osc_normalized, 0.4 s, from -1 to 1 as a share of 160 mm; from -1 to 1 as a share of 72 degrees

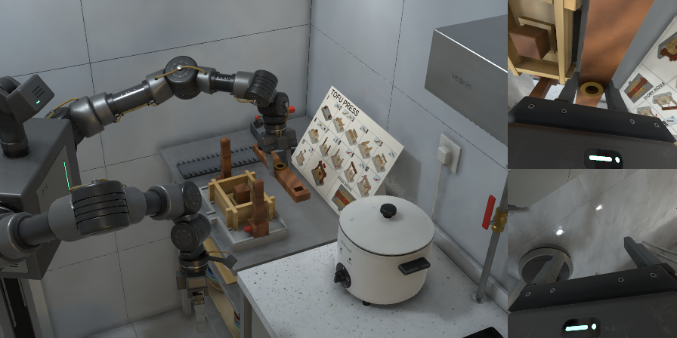R 548 -266 137, 10 -31 -94, 23 -92 33, 110. L 699 329 154, 13 -23 -96, 87 50 0, 46. Base. Camera 777 -1365 1316, -8 82 -56, 100 9 0

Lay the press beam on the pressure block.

[0.000, 0.000, 0.000, 0.000, 0.000, 0.000, -1.00, -0.352, -0.151, 0.489, 0.000, 0.000, 0.000, 0.38, 0.000, 0.000, 0.000]
